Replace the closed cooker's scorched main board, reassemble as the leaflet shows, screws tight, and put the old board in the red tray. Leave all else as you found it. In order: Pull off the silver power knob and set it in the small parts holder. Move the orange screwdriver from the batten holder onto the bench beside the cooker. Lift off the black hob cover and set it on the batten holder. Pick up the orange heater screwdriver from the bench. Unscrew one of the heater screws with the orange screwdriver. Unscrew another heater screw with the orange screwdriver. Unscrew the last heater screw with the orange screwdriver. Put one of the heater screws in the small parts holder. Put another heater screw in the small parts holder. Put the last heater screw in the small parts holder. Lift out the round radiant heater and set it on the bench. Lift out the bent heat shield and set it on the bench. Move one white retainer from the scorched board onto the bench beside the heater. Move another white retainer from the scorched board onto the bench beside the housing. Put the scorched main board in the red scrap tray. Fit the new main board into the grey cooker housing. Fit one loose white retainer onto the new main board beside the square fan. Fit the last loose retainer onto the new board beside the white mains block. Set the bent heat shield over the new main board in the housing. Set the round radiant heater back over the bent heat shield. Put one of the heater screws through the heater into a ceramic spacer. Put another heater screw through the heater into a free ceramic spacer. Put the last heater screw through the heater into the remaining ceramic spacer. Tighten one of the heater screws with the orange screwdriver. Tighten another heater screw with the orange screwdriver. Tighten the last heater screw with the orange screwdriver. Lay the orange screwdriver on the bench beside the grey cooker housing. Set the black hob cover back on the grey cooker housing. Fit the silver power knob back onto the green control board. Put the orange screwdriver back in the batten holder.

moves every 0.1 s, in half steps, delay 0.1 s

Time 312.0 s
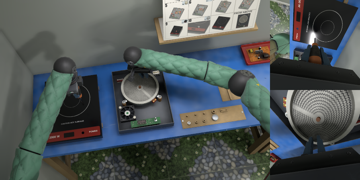C563 R504830439524597505405523521014e610777397 L424793399500600500486500599029e396752276

R560498434505538509500e576482522
R559496434505538509500e571496511
R560496434505538509500e569518499
R560498434503538510500e568516497
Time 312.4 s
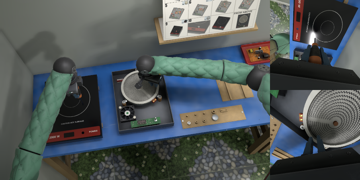C563 R516830426519598504413515547014e629774401 L424793399500600500486500599029e396752276

R560498434503538510500e565504501
R560496434505538509500e565510496
R558498433503538510500
R560498432502540508500
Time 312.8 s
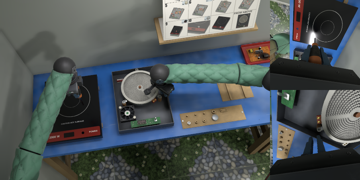C563 R529830412513599503428507569014e646776401 L424793399500600500486500599029e396752276

R560496436502538508500
R560498434502538508500
R559498434502538508500
R558498437499538507500
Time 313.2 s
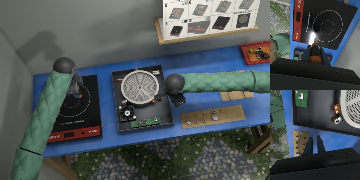C563 R541830399508600502450502586014e661783396 L424793399500600500486500599029e396752276

R561498435499538507500
R558500437499538507500
R550510443501532506500
R542524454500526504500
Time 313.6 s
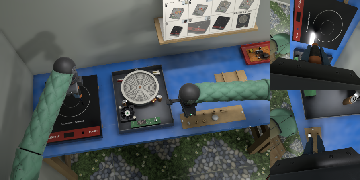C563 R552830386502600500475500597014e675789390 L424793399500600500486500599029e396752276

R528536470499516503500
R514538484499508503500
R506526495
R504508498
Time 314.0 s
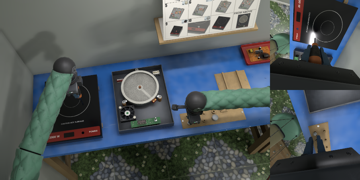C563 R557838381500600500486500599014e682794384 L424793399500600500486500599029e396752276

R502498499500500500500
hold
R501500497
R501518497
R502536499e495520487
R504540500
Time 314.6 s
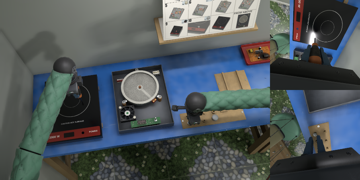C563 R557840381500600500486500599014e683795384 L424793399500600500486500599029e396752276

R504532498
R502516499
hold
hold
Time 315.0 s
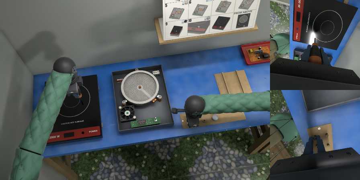C563 R557847381500600500486500599014e683798381 L424793399500600500486500599029e396752276

R502498499500500500495
hold
hold
R504498498500500500497
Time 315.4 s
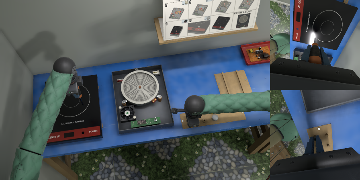C563 R557847381501600500486500599009e683798381 L424793399500600500486500599029e396752276

hold
hold
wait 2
R500464500
R496434502500502500500
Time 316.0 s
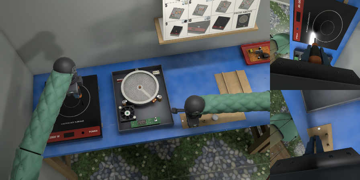C563 R557847381501600500486500599008e683798381 L424793399500600500486500599029e396752276

R488420511500506500500
R479430520500512500500
R464442536500520500500
R449458550500526500500
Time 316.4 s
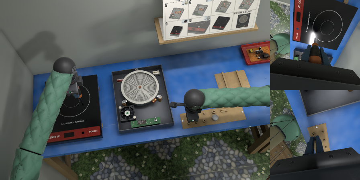C563 R555833383501600500490500600008e679793385 L424793399500600500486500599029e396752276

R436476559500532500500e427480533
R425486569501536502500e421466540
R423490575501538502500
R423492577500540500500
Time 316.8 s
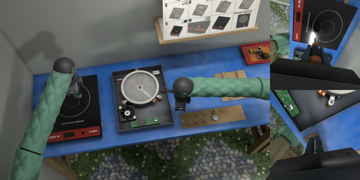C563 R541828395501600500512500599008e666789392 L424793399500600500486500599029e396752276

R424494572502540499500
R427496568503538501500
R450512548503526501500
R478526522501512502500
